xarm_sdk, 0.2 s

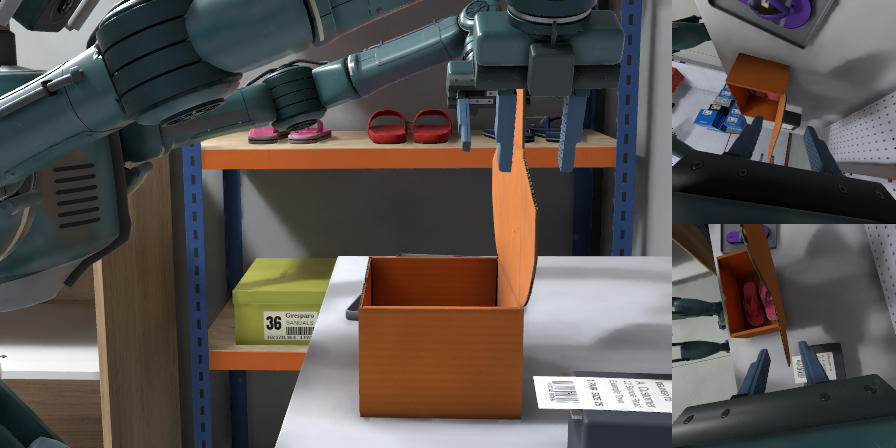R 587 -222 263, 0 42 -91, 100 0 0, 40. L 590 197 239, 0 -70 -71, 100 1 0, 57. Base. Camera 477 -1039 346, -7 98 -17, 100 7 -1
right.set_servo_cartesian([587.3, -222.0, 262.7, -179.8, -24.9, 89.9])
right.set_gripper_position(311)
left.set_servo_cartesian([589.5, 197.3, 239.1, -179.6, 44.6, 90.6])
left.set_gripper_position(440)
base.move(0.0, 0.0, 0.0)

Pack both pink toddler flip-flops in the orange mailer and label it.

right.set_servo_cartesian([587.0, -218.0, 255.2, -179.8, -24.9, 89.9])
right.set_gripper_position(187)
left.set_servo_cartesian([588.9, 191.4, 233.0, -179.6, 45.1, 90.5])
left.set_gripper_position(185)
base.move(-0.1, 0.1, 0.0)
